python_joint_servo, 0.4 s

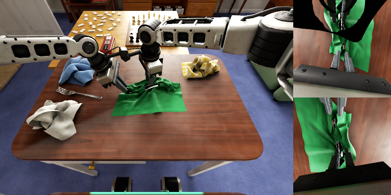R joints 85 9 -101 70 89 -77 -51, 496 -12 845, 0 0 -100, 93 38 0, 16. L joints 83 39 -103 92 102 -53 -43, 465 93 840, 0 -42 -91, -100 0 0, 13. Torso joints 397. Base. Head 0 54. Camera 113 0 1260, 58 0 -81, 0 -100 0
right.servo_j([1.479, 0.155, -1.766, 1.218, 1.560, -1.343, -0.882])
right.gripper.move(0.016)
left.servo_j([1.453, 0.680, -1.805, 1.612, 1.773, -0.926, -0.756])
left.gripper.move(0.013)
torso.move(0.397)
base.move(0.000, 0.000, 0.000)
head.move(0.000, 0.950)

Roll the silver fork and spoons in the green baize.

right.servo_j([1.474, 0.224, -1.772, 1.301, 1.541, -1.331, -0.776])
left.servo_j([1.444, 0.718, -1.823, 1.698, 1.720, -0.896, -0.698])
head.move(0.002, 0.952)
